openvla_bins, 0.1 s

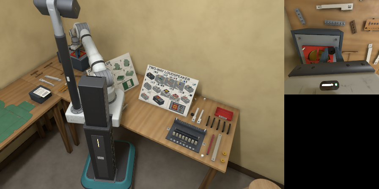R -596 -364 1917, -5 73 68, -37 62 -69, 22. Base. Camera 2012, 5 -73 -68

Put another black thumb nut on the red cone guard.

128 128 128 127 134 133 0 128 128 128
